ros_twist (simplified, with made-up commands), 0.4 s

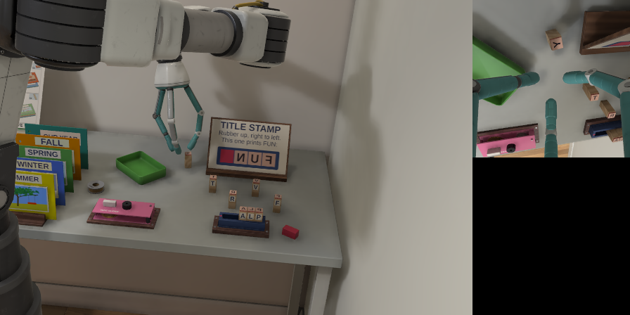R 516 -14 757, -12 -27 -96, 1 -96 27, 34, tips 0 -24 200, 21 12 199, -20 11 200. Base. Camera -390 -747 1358, 75 47 -47, 56 -82 7

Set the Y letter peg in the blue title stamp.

twist: {linear: {x: 0.050, y: 0.022, z: -0.024}, angular: {x: -0.03, y: 0.13, z: 0.34}}
gripper: {position: 0.035}
thumb: {thumb_x: 0.000, thumb_y: 0.000, thumb_z: 0.000}
index: {index_x: 0.000, index_y: 0.000, index_z: 0.000}
middle: {middle_x: 0.000, middle_y: 0.000, middle_z: 0.000}
cmd_vel: {linear: {x: 0.000, y: 0.000}, angular: {z: 0.000}}
